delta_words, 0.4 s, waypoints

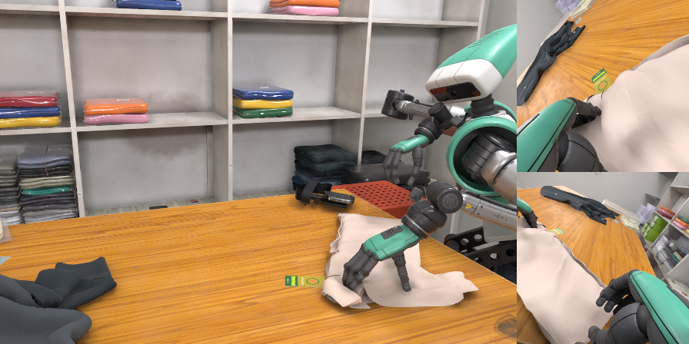R 406 358 1211, -11 96 -26, -97 -16 -18, 28, tips 15 25 124, 21 69 125, 4 68 125, -12 69 122, -28 71 109. L 248 467 831, -2 100 -4, 100 2 -4, 96, tips 15 12 123, 21 -107 124, 4 -107 125, -13 -107 122, -28 -104 102. Camera 484, 0 27 96, 100 -1 0

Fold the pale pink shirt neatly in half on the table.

R left 1 down 1 near 1 tipaway 0t500500500i500501500m500500500r500501500 L left 1 down 5 near 4 tipright 1t500500500i501502500m500500501r500501500l500500500
